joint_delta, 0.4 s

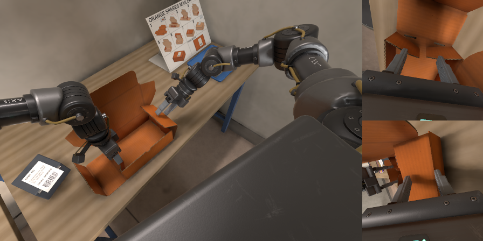R joints 73 51 -101 94 -31 20 -54, 528 -213 109, 10 73 -68, 18 -68 -71, 51. L joints 89 1 -116 92 -65 -1 106, 468 32 85, 0 1 -100, 96 26 0, 64. Torso joints 800. Base. Camera 104 -39 686, 49 -30 -82, -53 -85 0

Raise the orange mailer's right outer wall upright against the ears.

R520485482526496461531541 L490497493489508491494499 T498
